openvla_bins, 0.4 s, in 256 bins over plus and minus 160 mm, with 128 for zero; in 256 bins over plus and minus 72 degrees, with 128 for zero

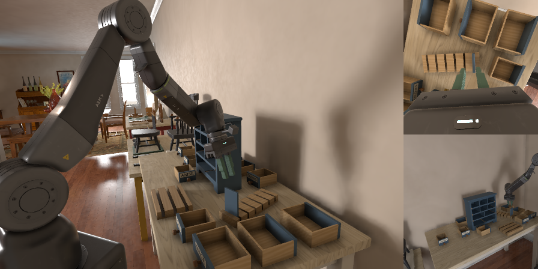R 92 136 764, 27 96 0, -74 21 -64, 24. Base. Camera 1252, -4 -98 -21

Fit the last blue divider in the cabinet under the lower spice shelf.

136 147 119 131 131 135 56 128 128 128
